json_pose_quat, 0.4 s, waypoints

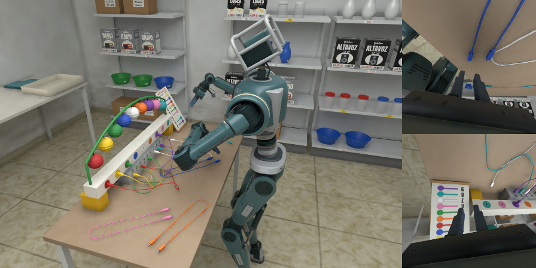R 500 -343 203, 52 21 -82, -38 93 0, 22. L 239 -19 75, -36 -44 -82, 77 -64 0, 22. Base. Camera -105 1307 890, 28 -84 -46, -95 -31 -1
{"right": {"position": [0.500, -0.343, 0.203], "rotation": [0.290, -0.184, 0.937, 0.057], "gripper": 0.022}, "left": {"position": [0.239, -0.019, 0.075], "rotation": [0.127, 0.866, 0.402, -0.269], "gripper": 0.022}, "base": [0.000, 0.000, 0.000]}

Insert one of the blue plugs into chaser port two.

{"right": {"position": [0.500, -0.343, 0.204], "rotation": [0.291, -0.178, 0.938, 0.054]}, "left": {"position": [0.235, -0.018, 0.073], "rotation": [0.126, 0.867, 0.401, -0.269]}, "base": [-0.001, 0.000, 0.000]}
